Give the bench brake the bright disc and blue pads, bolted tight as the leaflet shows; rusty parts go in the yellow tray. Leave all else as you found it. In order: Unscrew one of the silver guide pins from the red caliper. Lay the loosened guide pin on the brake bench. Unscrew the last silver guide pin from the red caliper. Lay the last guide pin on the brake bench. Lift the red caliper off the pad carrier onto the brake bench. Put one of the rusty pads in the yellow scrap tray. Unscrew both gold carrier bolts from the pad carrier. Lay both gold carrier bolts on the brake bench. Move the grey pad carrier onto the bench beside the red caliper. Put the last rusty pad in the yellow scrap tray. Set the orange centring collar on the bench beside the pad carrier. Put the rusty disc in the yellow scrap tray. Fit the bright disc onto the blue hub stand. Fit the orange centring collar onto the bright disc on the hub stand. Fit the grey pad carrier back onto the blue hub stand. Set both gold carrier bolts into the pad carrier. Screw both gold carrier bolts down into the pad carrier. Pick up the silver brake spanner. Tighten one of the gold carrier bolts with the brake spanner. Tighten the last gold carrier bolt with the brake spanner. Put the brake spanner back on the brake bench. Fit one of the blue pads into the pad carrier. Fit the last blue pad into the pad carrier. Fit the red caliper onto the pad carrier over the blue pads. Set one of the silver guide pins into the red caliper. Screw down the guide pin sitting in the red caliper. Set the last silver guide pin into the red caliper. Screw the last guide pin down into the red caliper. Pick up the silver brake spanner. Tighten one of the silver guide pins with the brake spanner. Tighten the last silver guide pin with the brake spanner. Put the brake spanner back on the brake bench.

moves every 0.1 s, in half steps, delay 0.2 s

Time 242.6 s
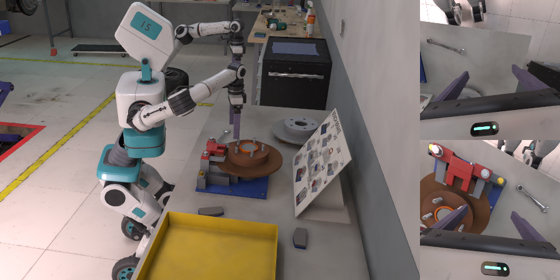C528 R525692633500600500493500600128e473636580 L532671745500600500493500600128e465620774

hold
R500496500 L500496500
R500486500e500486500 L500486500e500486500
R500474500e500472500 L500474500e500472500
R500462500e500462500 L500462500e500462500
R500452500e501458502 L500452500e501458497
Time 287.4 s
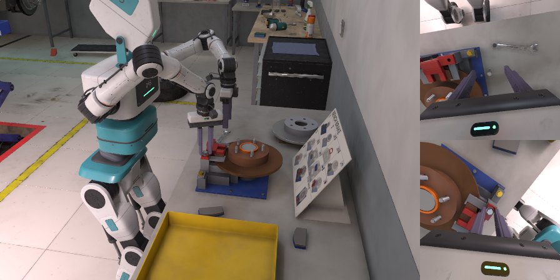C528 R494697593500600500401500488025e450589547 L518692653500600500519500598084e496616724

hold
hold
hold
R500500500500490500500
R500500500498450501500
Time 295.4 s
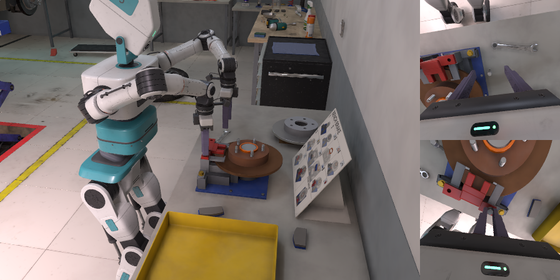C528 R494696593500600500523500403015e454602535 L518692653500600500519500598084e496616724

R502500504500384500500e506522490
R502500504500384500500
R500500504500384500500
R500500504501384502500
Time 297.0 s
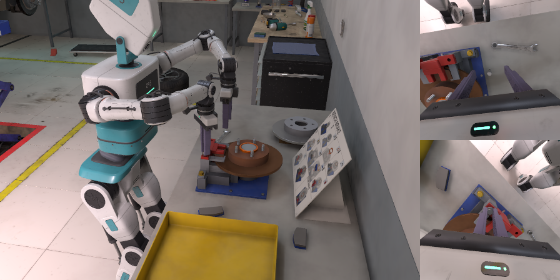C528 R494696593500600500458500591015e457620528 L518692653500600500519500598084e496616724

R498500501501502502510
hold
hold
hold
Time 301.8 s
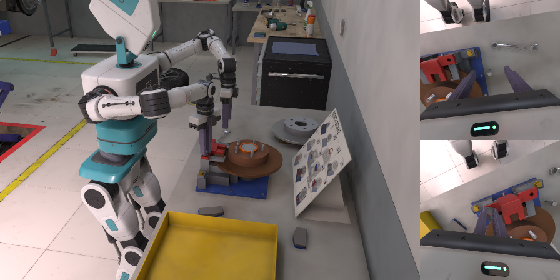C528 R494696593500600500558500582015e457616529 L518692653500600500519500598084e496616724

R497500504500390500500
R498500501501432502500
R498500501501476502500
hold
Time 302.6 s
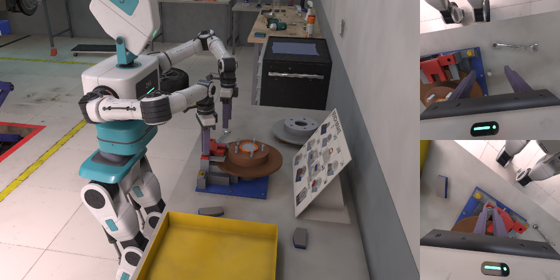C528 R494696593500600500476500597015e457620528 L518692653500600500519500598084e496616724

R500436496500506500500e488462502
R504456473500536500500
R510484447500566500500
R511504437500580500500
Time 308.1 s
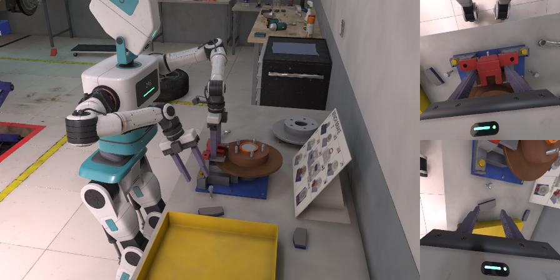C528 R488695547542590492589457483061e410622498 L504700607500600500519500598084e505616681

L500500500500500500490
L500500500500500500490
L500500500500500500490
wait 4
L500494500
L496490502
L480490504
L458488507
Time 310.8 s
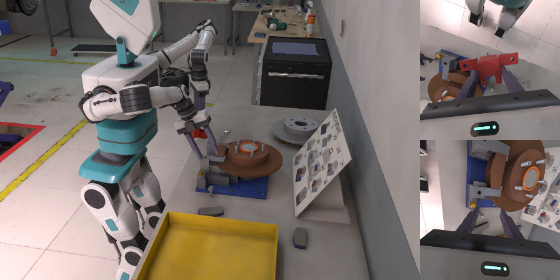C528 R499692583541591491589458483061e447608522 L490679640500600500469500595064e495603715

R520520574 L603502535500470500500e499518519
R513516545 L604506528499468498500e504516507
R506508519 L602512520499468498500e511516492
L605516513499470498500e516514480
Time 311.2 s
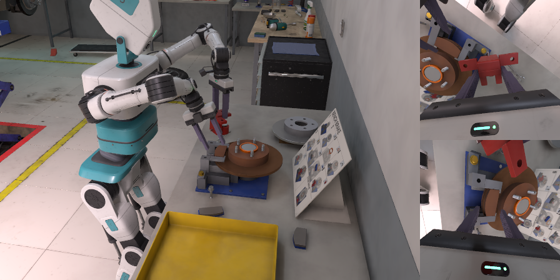C528 R505694605541591491589458483061e461609541 L513681650499600500447500585064e494608722

L604522507500470500500e523516467
L606526499499470498500e528520455
L605530495499470498500e529524445
L605532493501468497500e529530436
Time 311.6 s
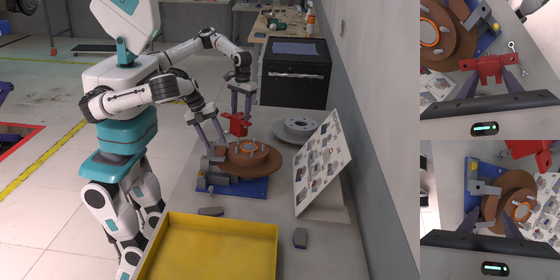C528 R506695607542591492589458483061e462609543 L536686654499600500428499570064e498613718

L605530493501468497500e530534425
L597530490501472497500e524534419
L555528484509484491500e516522434
L512526475520496487500e504504452
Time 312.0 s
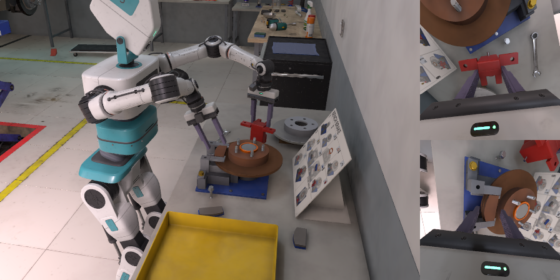C528 R506696607542591492589458483061e462609543 L559696654499600501414499551064e505620704

L486516471526500486500e503494451
L485504472528500485500e499484444
L486500474530502484500
L488500477529502486500
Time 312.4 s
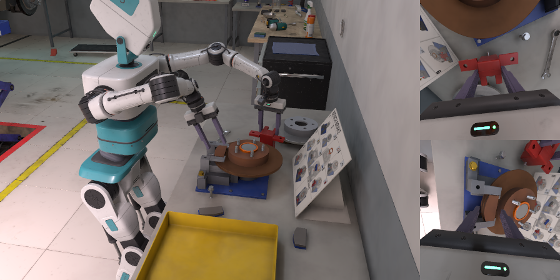C528 R506695607542591492589458483061e462609543 L565704650507599514410500544064e507623691

L491502484519500492500
L496502493
L498498501
L499502503501500497520
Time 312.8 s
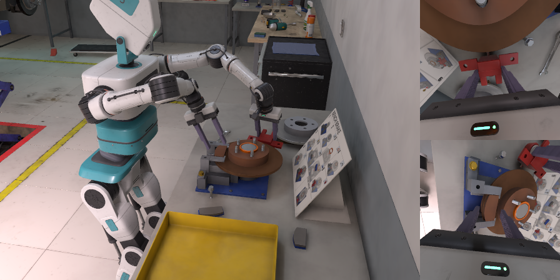C528 R506696607542591492589458483061e462610543 L563707645516593532410500544064e506623679

hold
hold
hold
hold
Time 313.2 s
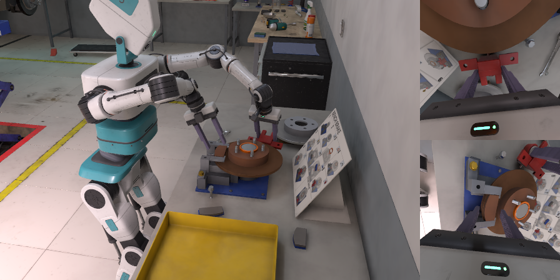C528 R506695607542590492589457483061e462609543 L563707645517593533410501544076e506623679

hold
hold
hold
L494472489
L486440483499506503493
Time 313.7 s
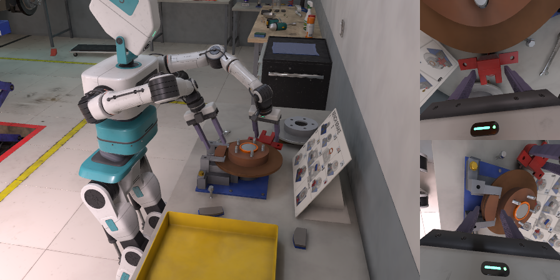C528 R506695607542591492589457483061e462610543 L563707645517593533410501544084e506623679

L472414490500530513500
L457402505502556524486
L449398512501568527500
L445404512499572528493
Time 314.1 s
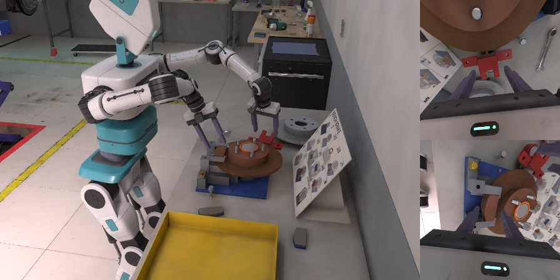C528 R506695607542591492589457483061e462610543 L560696643516594531415497553084e505617681

L436418512498572526500
L425434513500572525494e476462561
L413452516499572523500
L401470515498574522493
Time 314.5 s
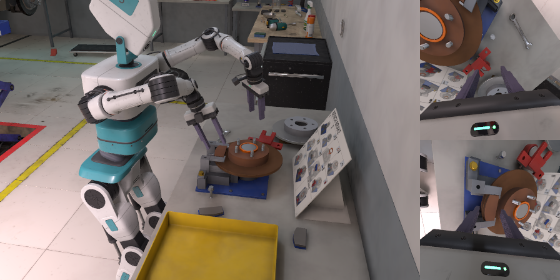C528 R506695607542591492589458483061e462610543 L548676645513596523456485588063e501606695

L392488515497574520500
L385498515497574520493
L381500515496574518500e480506559
L381504515495574516493e480506554
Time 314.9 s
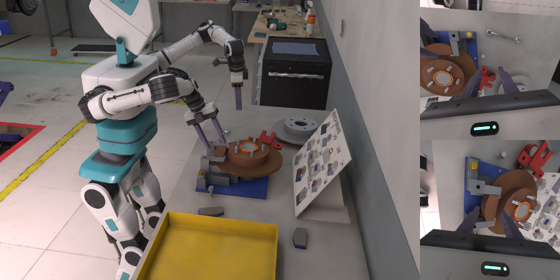C528 R506695607542591492589458483061e462610543 L527668649509598515512484598050e496602709

L383514511492574515500e485514547
L388526508492574515494e492522539
L396542506493572513500e497528529
R500502500 L406548503492566511500e502528520
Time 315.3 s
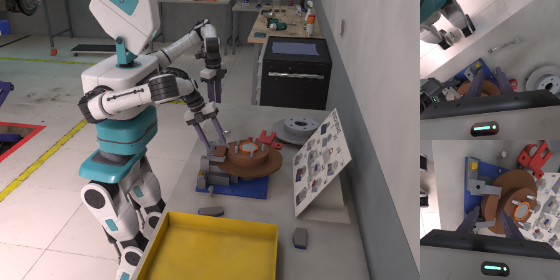C528 R506695607542591492589457483061e462609543 L502669652506600507564491576036e492604722

R504512498 L429540500493550508500
R506524499 L456526499496532505500
R508530498 L479514500499516503500
R507528496498502501500 L493504499499504503497
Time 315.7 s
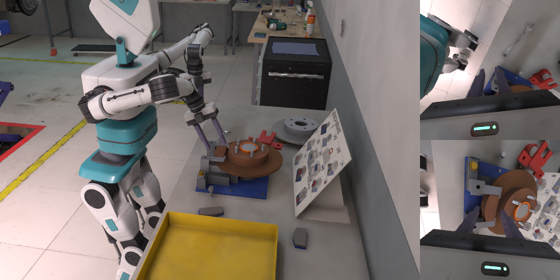C528 R506696607542590492589457483061e463610543 L482678652501600501592499538030e492609726

R508518498
R511508499500500500500
R506508499
R502510499
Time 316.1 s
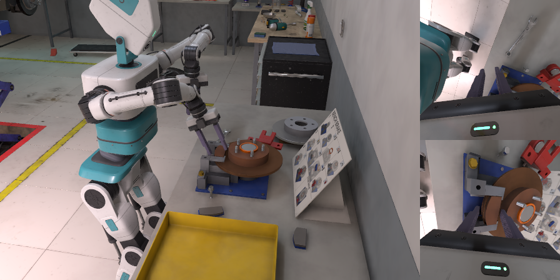C528 R508702607541591491589458482061e464613544 L480679652500600500595500532030e492610727

R502514499
R502512499502500504500
R497506499502500517500
R495498498506500531500
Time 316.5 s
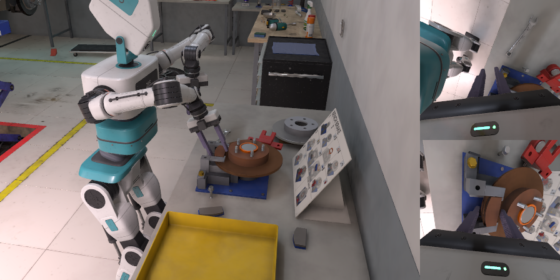C528 R508704607542591491589458483061e465615544 L480679652500600500595500532027e492610727

R492494502508500536500
R492492502509500538500
R492494502508500539500
R495494503508500535500
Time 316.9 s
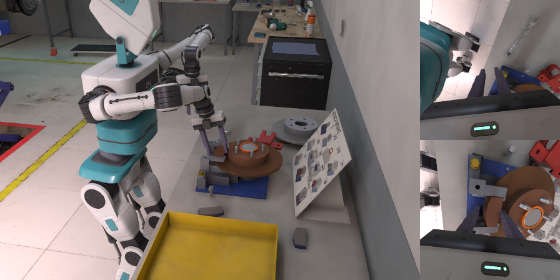C528 R508704606527596494594472481061e465617543 L480679652500600500595500532027e492610727

R496496502504500520500
R498498501501500506460
R498498501500500500460 L500500500
R500500500499500498460
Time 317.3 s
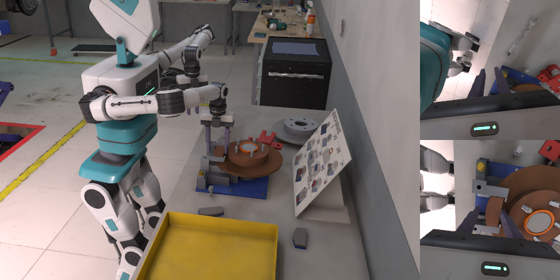C528 R506703607500600500598500480061e467622544 L480679652500600500595500532027e492610727

hold
hold
R498500501501500502460
R500500500501500502490
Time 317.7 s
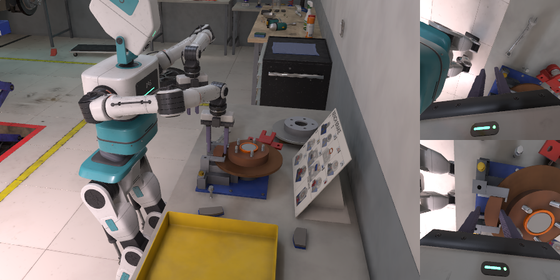C528 R506703607500600500598500480045e467621544 L480679652500600500595500532027e492610727

R500500500500500500490
R500500500500500500490
hold
hold
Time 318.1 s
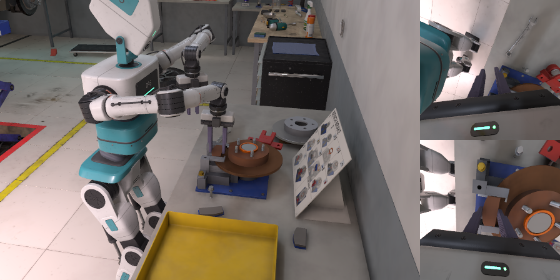C528 R506702607500600500598500481043e467622544 L480679652500600500595500532027e492610727

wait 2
R500486500
R500470500
R502452499
R497446490
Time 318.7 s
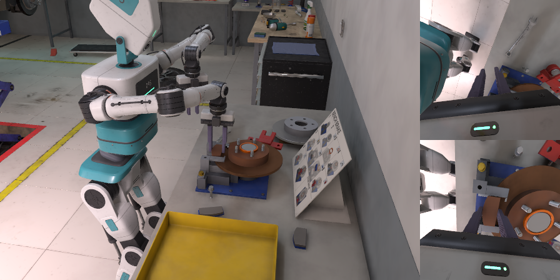C528 R506702607499600500598501481043e467621544 L480679652500600500595500532027e492610727

R485468444
R470498395
R463512370e435500397
R461514366498500501500
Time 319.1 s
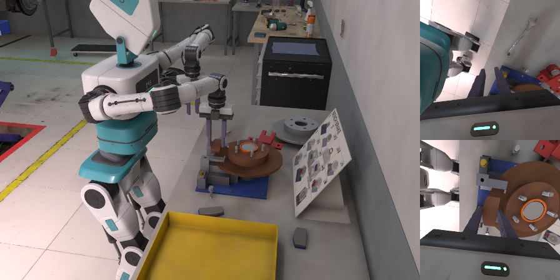C528 R504693599500600500598500481043e464617540 L480679653500600500595500532027e492610727

R463514370
R463516370
R463516370
R463514370
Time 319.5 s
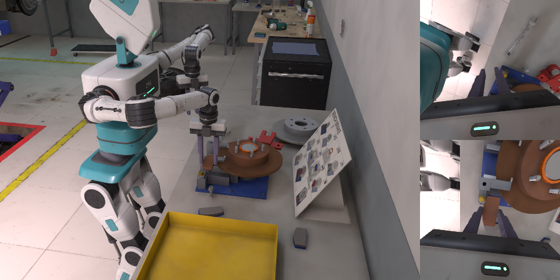C528 R496696570500600500598500481043e448619518 L480679652500600500595500532027e492610727

R463512370e408518448
R463514370e408518457
R463514370e413522466
R463514370e420520475
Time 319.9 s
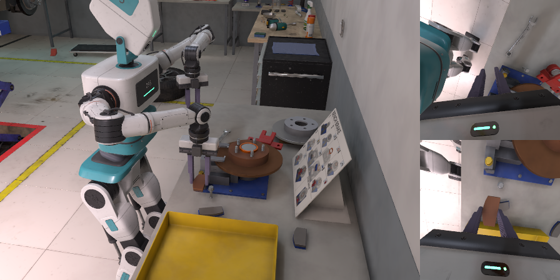C528 R489699545500600500598500481043e427624503 L480679652500600500595500532027e492610727

R464514372
R464512372498498501500
R463512370
R465512369
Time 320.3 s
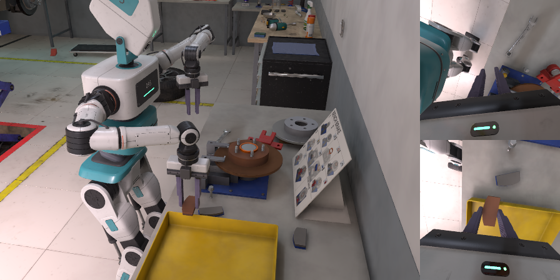C528 R480703513500600500598500481043e409629497 L480679652500600500595500532027e492611727

R466514371
R466514371
R465512369e493504499
R463514370e509496500
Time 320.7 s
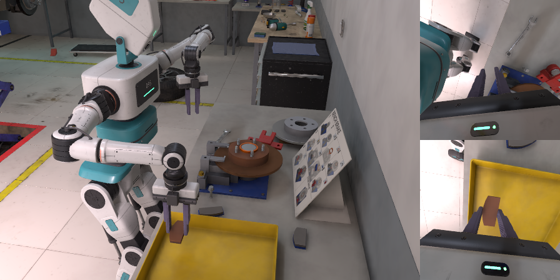C528 R472706484499600500598501481043e399633495 L480679652500600500595500532027e492610727

R466514371
R471514379
R482532425
R497550474
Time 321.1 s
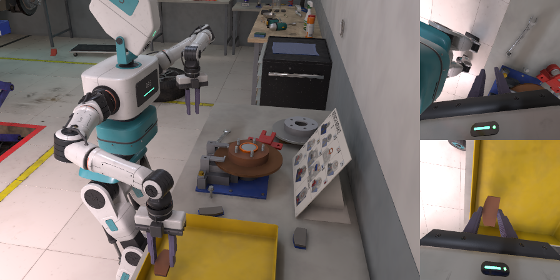C528 R464710456499600501598501481043e400634495 L480679652500600500595500532027e492610727

R504558500
R504556503
R503542501
R503526501
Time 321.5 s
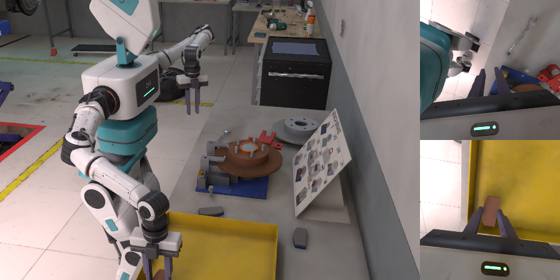C528 R462719450499600499598501481043e405637496 L480679652500600500595500532027e492610727

hold
R500502500500500500510
R500500500500500500509
hold
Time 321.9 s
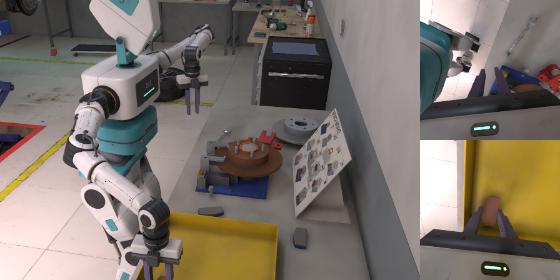C528 R463726450500600499598500481043e406639496 L480679652500600500595500532027e492610727

hold
hold
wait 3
R500488500 L513516491
R500474500 L531536481
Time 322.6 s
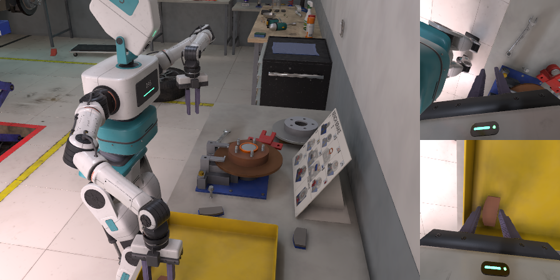C528 R463726450500600499598500481052e406639496 L480679652500600500595500532027e492610727

R500458500 L551558468
R501442502 L566572457e532526458
R500434500 L570580453
R502438508500504500497 L566576455
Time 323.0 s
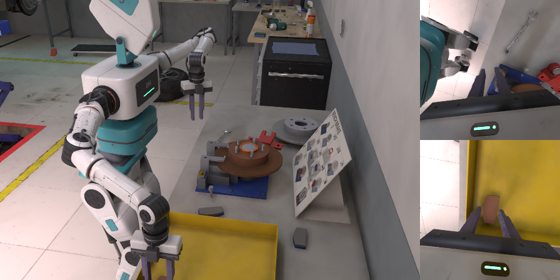C528 R463720450500600499598500481052e405637496 L486687648499600500595501532027e496614723

R510462552501530502500 L551558468
R521484600501558502500 L534536479
R526494623500570500500 L517518489
R527496629502574499495e478496501
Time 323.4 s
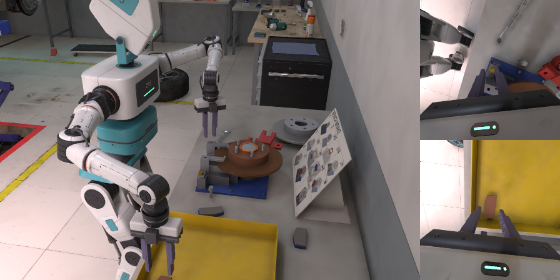C528 R463709452500600499597500477052e401634495 L498701640499600501595501532027e502621713

R528498631502576499500e496494500
R528498631502576499497e507492501
R529498632502576499500
R529496632502576499500
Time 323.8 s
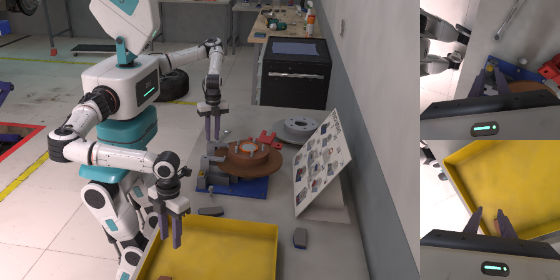C528 R469707481499600499568499426044e396634495 L501705638499600500595500532027e503622712

R526496632503576501500
R528496631504576500495
R528498631504576498500e563476511
R528498631502576499500
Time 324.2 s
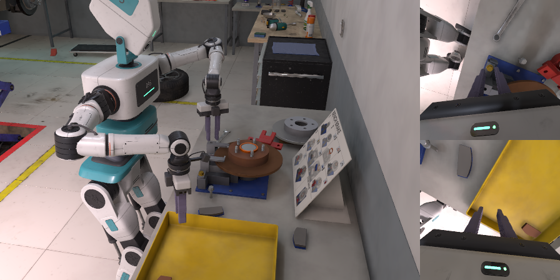C528 R475706510499600499517499402041e402632496 L501705638500600500595500532027e503622712

R528496631502576499500
R527496629502576499495
R527496629502576499500
R527496629503576501500e597472552
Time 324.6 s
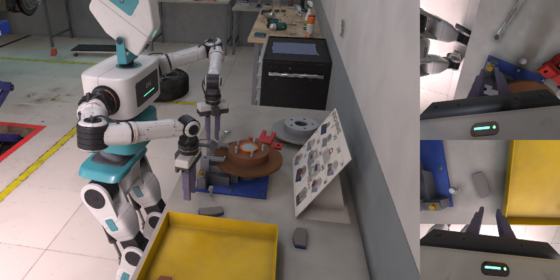C528 R480706535500600500468499405036e418627499 L501705638500600500595500532027e503622712

R527496624502574499500
R526496615502570499497
R519498590502554499500
R513498557502534499500
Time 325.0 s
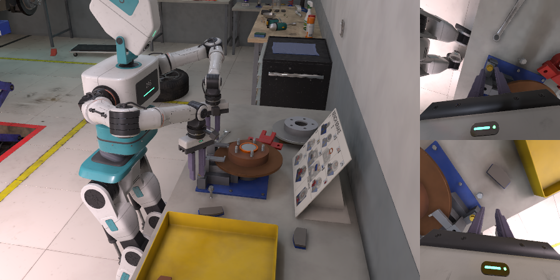C528 R487705566500600500419500442031e439621510 L502705638500600500595500532027e503622712

R505498527502516499500
hold
R500500500
hold
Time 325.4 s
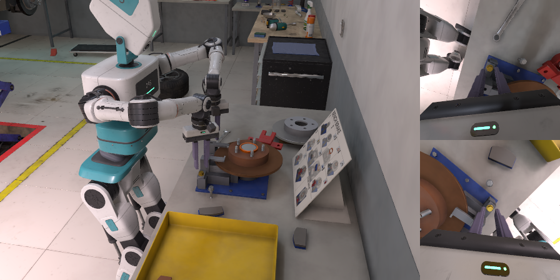C528 R490704580500600500406500467028e449619519 L501705638500600500595500532027e503622712

R500502500
R500512500 L500510500
R500522500 L500522500
R502532499 L500532500
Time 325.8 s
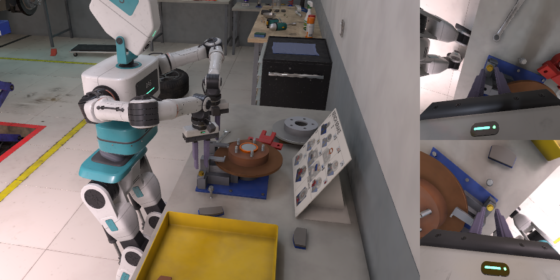C528 R490704580500600501406500467028e449620519 L501705638500600500595500532027e503622712

R502538499 L500536500500502500500
R500528500 L500524500
L500508500
hold
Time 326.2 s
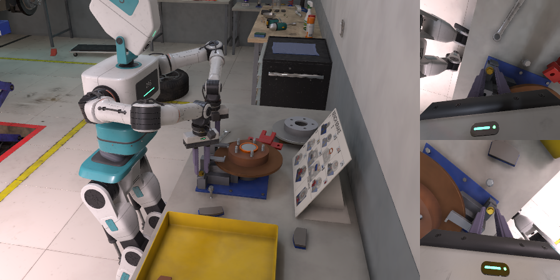C528 R490712580500600500406500467028e451623519 L501712638500600500595500531027e504625711

R500498500500502500472 L498500501500500500473
R500500500
R500500500500500500500 L500500500
hold
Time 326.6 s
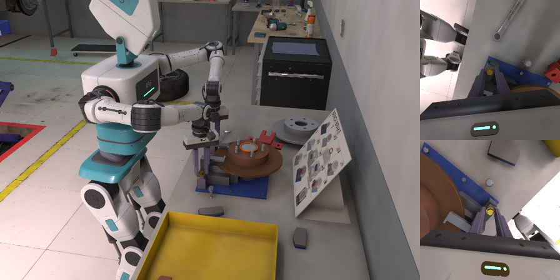C528 R490712580500600500405500468028e451624519 L501712638500600500595500531027e504626711

hold
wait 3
R500500500500454500500 L502500499502454499500e501490493
R500500500500408500500 L502500499502408499500
R500500500500392500500 L502500499500390500500
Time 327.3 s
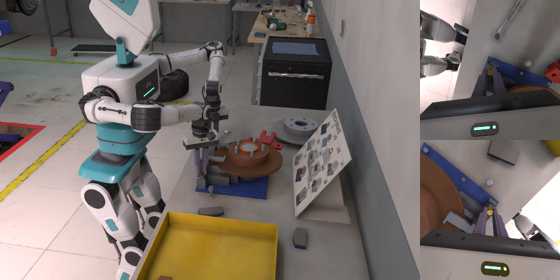C528 R490712580500600500405500468015e451624519 L501712638500600500595500531016e504626711

R500500500500390500500e501502502 L502500499499390498500e498492501
R500500500500390500500 L502500499499390498500
R500500500500390500500 L502500499500390500500
R500500500500390500500 L502500499500390500500e499492503
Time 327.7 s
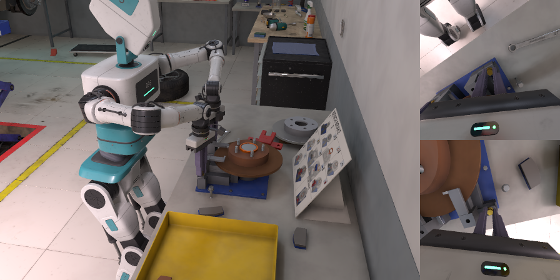C528 R490712580500600500453500412015e451625519 L501712638500600500548500588016e504624710

R500500500500390500500 L502500499500392500500
R500500500500390500500 L502500499500392500500
R500500500500392500500e500500500 L502500499500390500500
R500500500500392500500 L500500500500390500500
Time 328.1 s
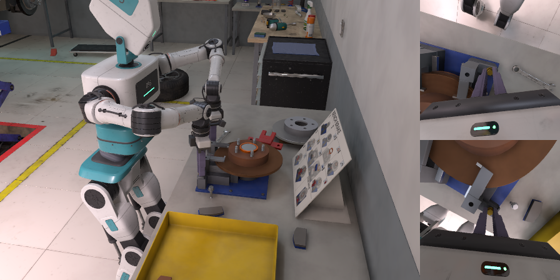C528 R490712580500600500533500406015e451626519 L501712638500600500468500595016e504623710

R500500500500390500500 L500500500500390500500e498488496
R500500500500390500500 L500500500500390500500
R500500500500390500500 L500500500500390500500
R500500500500390500500 L500500500500390500500
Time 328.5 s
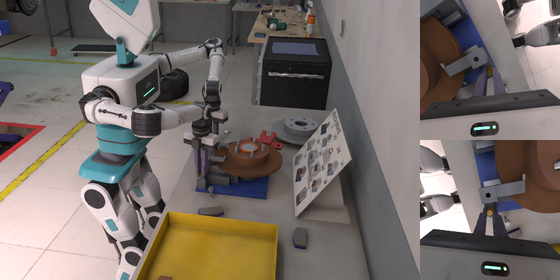C528 R490712580500600500592500460015e451627518 L501712638500600500409500541016e504622710

R500500500500390500500e499500498 L500500500500390500500e498488496
R500500500500390500500 L500500500500390500500
R500500500500390500500 L500500500500392500500
R500500500500390500500 L500500500500392500500e498490496
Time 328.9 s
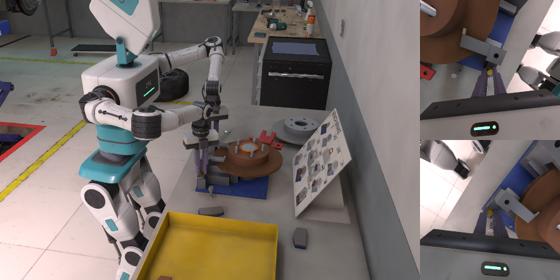C528 R490712580500600500595500531015e451628518 L501712638500600500405500470016e503620709

R500500500500390500500 L500500500500390500500
R500500500500392500500e500500500 L500500500500390500500
R500500500500392500500 L500500500500390500500
R500500500500390500500 L500500500500390500500e497488495
